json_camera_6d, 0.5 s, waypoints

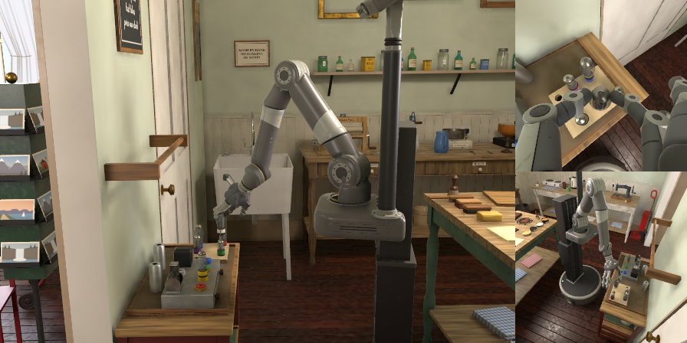R -147 177 2054, -54 62 57, 62 -17 77, 27, tips 0 -27 176, 30 106 170, 0 23 177, -30 106 170. Base. Camera 1540, -1 -98 -20
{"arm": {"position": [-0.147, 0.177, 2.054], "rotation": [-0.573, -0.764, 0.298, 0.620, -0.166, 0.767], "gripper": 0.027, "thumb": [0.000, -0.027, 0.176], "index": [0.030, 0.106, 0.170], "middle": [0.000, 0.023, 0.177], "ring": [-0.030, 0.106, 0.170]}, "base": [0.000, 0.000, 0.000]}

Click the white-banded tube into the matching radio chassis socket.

{"arm": {"position": [-0.169, 0.135, 1.991], "rotation": [-0.698, -0.714, 0.064, 0.288, -0.197, 0.937], "gripper": 0.012, "thumb": [0.000, -0.020, 0.174], "index": [0.030, 0.096, 0.175], "middle": [0.000, 0.013, 0.174], "ring": [-0.030, 0.096, 0.175]}, "base": [0.000, 0.000, 0.000]}
